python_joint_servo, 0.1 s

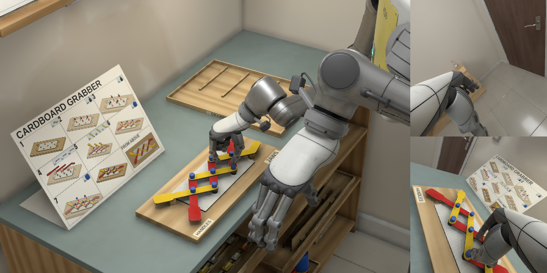R joints 2 28 -46 117 -8 -72 52, 469 -162 69, 1 0 -100, 100 5 1, 13, tips 15 30 134, 16 71 136, 6 47 79, -11 44 71. L joints 120 137 -102 137 -108 91 -111, 322 508 480, 0 -1 -100, -64 -76 0, 104, tips 9 10 133, 25 -112 135, 6 -113 135, -11 -113 131. Torso joints 913. Base. Camera 345 1254 1159, 10 -81 -58, -99 -10 -4
right.servo_j([0.035, 0.497, -0.801, 2.034, -0.138, -1.258, 0.916])
right.gripper.move(0.013)
right.move_thumb(0.015, 0.030, 0.134)
right.move_index(0.016, 0.071, 0.136)
right.move_middle(0.006, 0.047, 0.079)
right.move_ring(-0.011, 0.044, 0.071)
left.servo_j([2.086, 2.385, -1.777, 2.387, -1.879, 1.596, -1.938])
left.gripper.move(0.104)
left.move_thumb(0.009, 0.010, 0.133)
left.move_index(0.025, -0.112, 0.135)
left.move_middle(0.006, -0.113, 0.135)
left.move_ring(-0.011, -0.113, 0.131)
torso.move(0.913)
base.move(0.000, 0.000, 0.000)

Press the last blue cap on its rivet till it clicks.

right.servo_j([0.024, 0.492, -0.805, 1.996, -0.156, -1.217, 0.924])
right.move_thumb(0.015, 0.030, 0.135)
right.move_index(0.016, 0.070, 0.136)
right.move_middle(0.007, 0.048, 0.080)
left.servo_j([2.087, 2.375, -1.777, 2.383, -1.878, 1.598, -1.934])
torso.move(0.912)
